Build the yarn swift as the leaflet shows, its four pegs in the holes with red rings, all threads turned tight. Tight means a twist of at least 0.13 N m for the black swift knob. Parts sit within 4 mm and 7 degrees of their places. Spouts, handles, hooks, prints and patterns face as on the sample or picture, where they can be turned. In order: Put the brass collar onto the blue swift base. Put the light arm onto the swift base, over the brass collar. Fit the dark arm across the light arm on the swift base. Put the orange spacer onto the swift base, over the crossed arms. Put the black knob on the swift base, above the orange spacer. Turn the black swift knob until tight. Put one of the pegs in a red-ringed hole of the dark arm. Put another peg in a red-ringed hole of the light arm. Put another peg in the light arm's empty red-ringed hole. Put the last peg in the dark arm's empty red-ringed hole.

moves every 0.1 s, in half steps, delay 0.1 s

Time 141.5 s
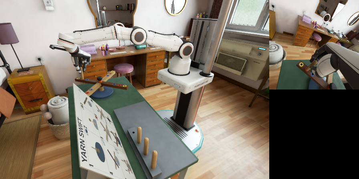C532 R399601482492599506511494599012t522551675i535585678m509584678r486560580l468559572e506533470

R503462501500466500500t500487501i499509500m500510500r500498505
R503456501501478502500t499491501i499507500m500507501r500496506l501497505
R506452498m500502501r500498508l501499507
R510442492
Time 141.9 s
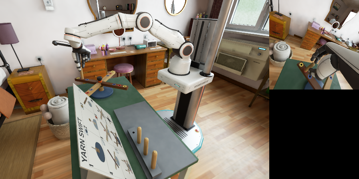C532 R399593482490599504489495599034t521539676i534594678m509595678r486557586l469556578e514515472

R518432480r500501505l501500505
R540436460r500500503
R558450440
R566464428500496500500l500500501
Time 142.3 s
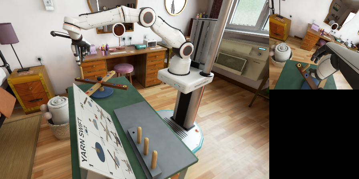C532 R405580476489599504489495599034t521539676i534595678m509594678r486558593l470555584e521507470

R570478422500492500500r500500501
R572490422500488500500
R572496422500484500500
R572500422500482500500
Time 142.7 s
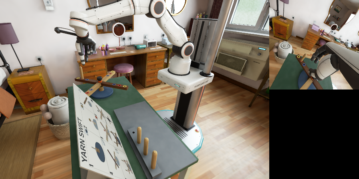C532 R418576461488599503484495599034t521539676i534595678m509594678r486557594l469555585e531498467

R574504421500480500500
R573508423500478500500
R571510424498478501500
R571510424498478501500
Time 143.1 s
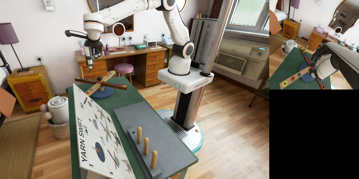C532 R433577444486599502469493595034t521539676i534595678m509594678r486557594l470555585e543489464

R570512427498478501500
R571514424498478501500
R571514424498478501500
R569514425498478501500
